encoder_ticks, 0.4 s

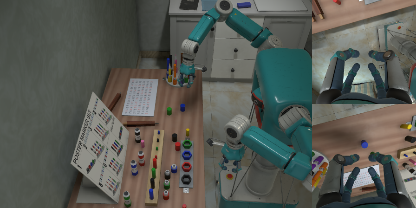R joints 117 54 -106 100 116 -62 27, 482 -143 176, 7 13 -99, 84 53 13, 31, tips 0 -22 123, 22 0 123, 0 22 123, -23 0 123. L joints 136 113 -116 129 -69 95 -20, 299 420 238, 0 1 -100, 52 -86 -1, 31, tips 0 22 123, 22 0 123, 0 -22 123, -22 0 123. Torso joints 349. Base. Camera 481 1178 1259, 9 -73 -68, -100 -9 -4
3376,2657,847,3190,3372,1342,2361,31,0,-22,123,22,0,123,0,22,123,-23,0,123,3594,3338,733,3518,1263,3133,1818,31,0,22,123,22,0,123,0,-22,123,-22,0,123,349,0,0,2048

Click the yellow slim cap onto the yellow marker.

3366,2473,871,3124,3350,1416,2449,31,0,-23,123,23,0,123,0,22,123,-23,0,123,3592,3338,732,3518,1262,3131,1818,31,0,23,123,23,0,123,0,-22,122,-22,0,123,350,0,0,2048
